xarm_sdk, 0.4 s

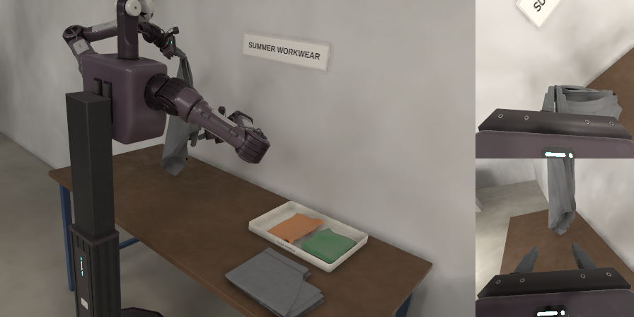R 448 -25 1176, 23 85 -47, 97 -26 0, 69. L 556 273 1482, 87 -3 -49, -40 -61 -68, 3. Base. Camera -802 -1220 1757, 72 59 -36, 65 -75 8
right.set_servo_cartesian([448.4, -24.9, 1176.5, -179.7, -61.8, 74.8])
right.set_gripper_position(532)
left.set_servo_cartesian([555.7, 273.3, 1482.3, -126.0, -33.1, -70.3])
left.set_gripper_position(25)
base.move(0.0, 0.0, 0.0)

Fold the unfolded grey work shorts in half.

right.set_servo_cartesian([452.7, -12.0, 1181.7, -180.4, -61.6, 77.0])
left.set_servo_cartesian([558.0, 287.9, 1483.3, -122.1, -22.6, -78.7])
left.set_gripper_position(39)
